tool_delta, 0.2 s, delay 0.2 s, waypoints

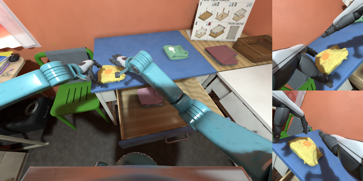R -91 396 403, -29 95 13, -38 -24 90, 31, tips 55 104 74, 27 145 95, 4 153 102. L -211 396 383, 21 95 24, 1 24 -97, 96, tips 20 12 123, 22 -106 124, 5 -107 125. Base. Head 0 55. Camera 1253, 0 82 57, 100 0 0

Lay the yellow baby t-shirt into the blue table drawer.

R500500500500500500508t521476515i498487513m500491508 L500500500500500500499t496501500i500500500m500500500 B500500500 E496499
